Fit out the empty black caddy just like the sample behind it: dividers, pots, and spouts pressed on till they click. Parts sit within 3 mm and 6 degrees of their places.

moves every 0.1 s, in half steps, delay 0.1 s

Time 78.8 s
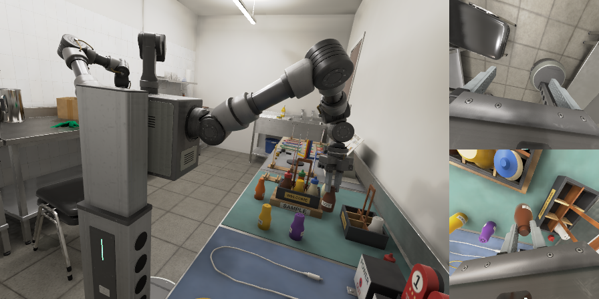C515 R606577436503599487597500524025e565475408 L350557583500600500594500466110e316471533

R542482516500462500500
R542482516500462500500
R540482515500460500500
R542484516501460498500
R543484517501460498500e503494529
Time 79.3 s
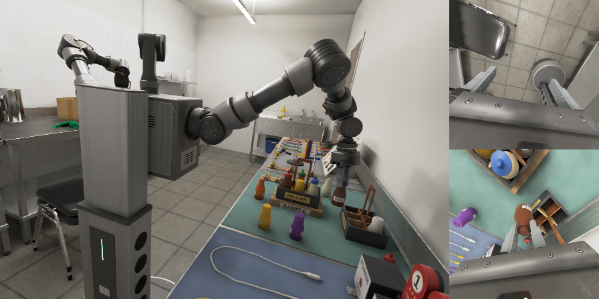C515 R617573440507599488582501557025e567474415 L350557583500600500594500466110e316471533

R546486516500460500500e507496533
R546490516500460500500e511502531
R549500515500462500500e516510529
R551512512500462500500e519518528
R544524508500464500500
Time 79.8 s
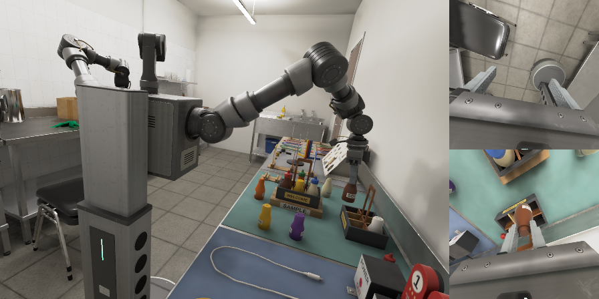C515 R629570444511599492557501582025e569474423 L350557583500600500594500466110e316471533

R534534505501468498500
R517532502501480498500
R504526500500490500500
R500512500500496500500
hold
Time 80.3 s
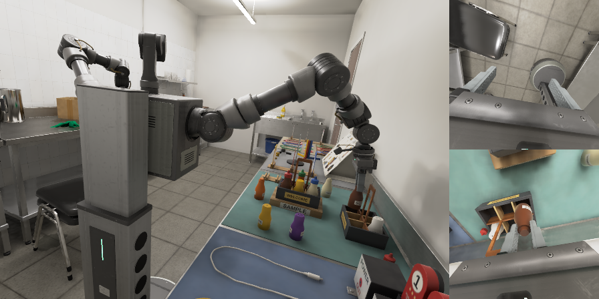C515 R636578445512599495536500593025e574480426 L350557583500600500594500466110e316471533

hold
hold
hold
R498506499
R498516499503500499500
R498530499
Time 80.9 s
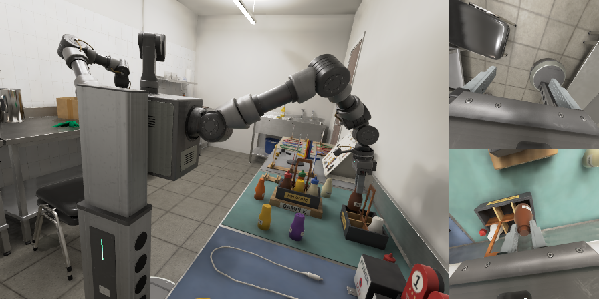C515 R636579445513599495536500593025e574480426 L350557583500600500594500466110e316471533

R498538499
R498542499
R500542500
R500532500
R500522500
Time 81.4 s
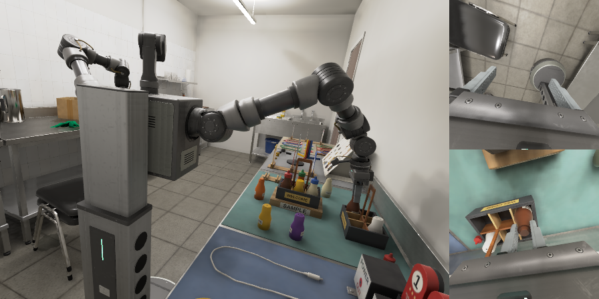C515 R636590445513599496536499593025e577486424 L350557583500600500594500466110e316471533

R500510500
hold
hold
R497500501500500500513
hold
R500498500
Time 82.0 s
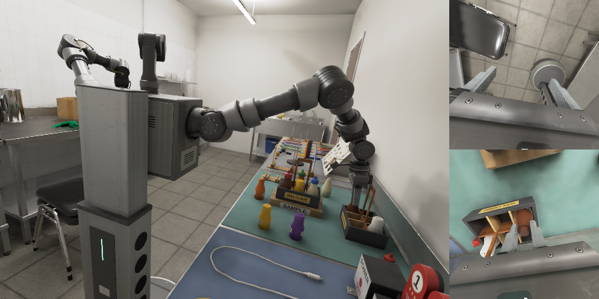C515 R636592445513599496536499593025e578488424 L350557583500600500594500466110e316471533

hold
hold
hold
R500488500
R500476500
R498466499
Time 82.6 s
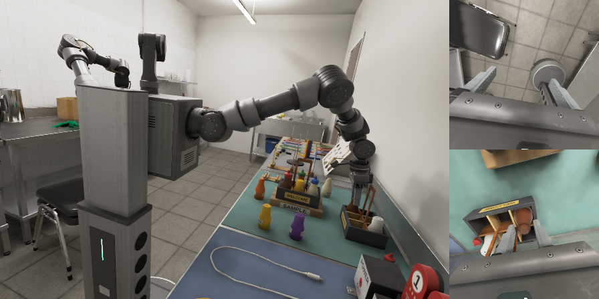C515 R636590445513599496536499593038e578488424 L350557583500600500594500466110e316471533

R497464501500500500508
R499470515500498500500
R501478532500494500500
R502480560500486500500
R503478583500478500500
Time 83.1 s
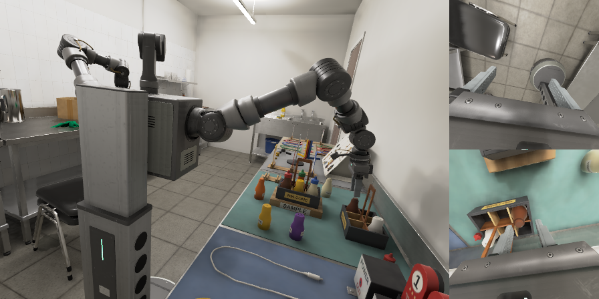C515 R636583450513599497533499594046e576483426 L350557583500600500594500466110e316471533

R502480601498470499500
R502486610498464499500
R498500613500464500500
R499512611500464500500
R498518608500466500500
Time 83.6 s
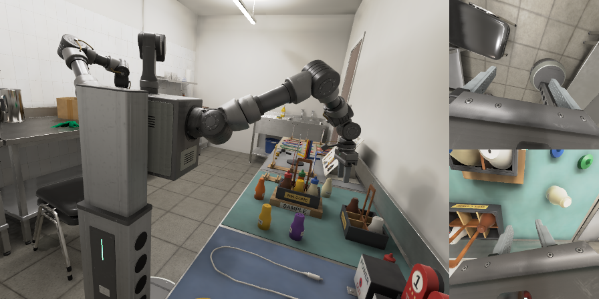C515 R636580477514599499504500600046e576482444 L350557583500600500594500466110e316471533

R497518601500470500500
R497514585502478501500
R496510562501488498500
R498510533501496498500
R500510513
